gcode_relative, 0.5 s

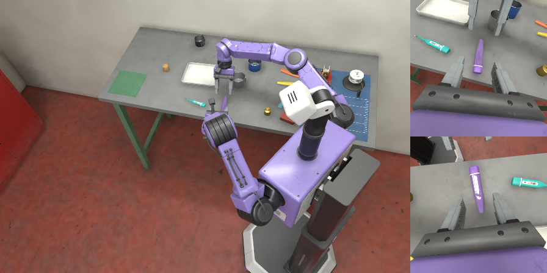R 609 -177 83, -23 36 -90, 84 55 1, 56. L 545 -77 81, 49 -70 -51, -82 -57 0, 56. Base. Camera -188 610 1331, 45 -35 -82, -71 -69 -9

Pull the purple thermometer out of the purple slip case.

T1 G91 G1 X-1.7 Y1.8 Z-4.5 A0.0 B0.1 C0.1 S56.0
T2 G91 G1 X1.5 Y-4.3 Z-4.1
